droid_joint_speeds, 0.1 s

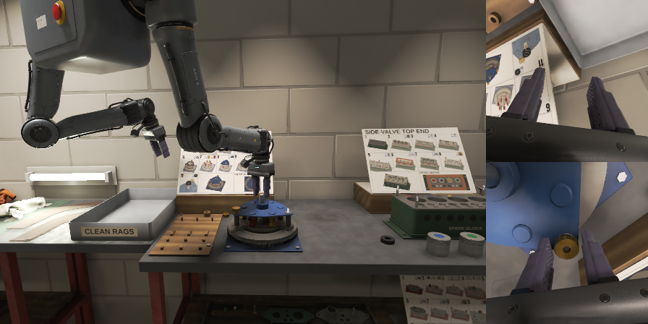R joints 8 2 0 80 -20 -87 21, 471 -235 116, 0 -1 -100, 3 100 -1, 36. L joints -17 11 -20 128 36 -89 -21, 365 198 259, 32 -5 -95, 14 99 0, 52. Torso joints 671. Base. Camera -397 -722 419, 82 54 -18, 55 -84 -2

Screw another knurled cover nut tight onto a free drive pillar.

[0.17, 0.11, 0.11, -0.23, -1.26, 0.07, -0.95, 0.61, -0.01, -0.03, 0.01, -0.02, 0.00, 0.03, -0.02, 0.44, 0.008, 0.000, 0.000, 0.00]
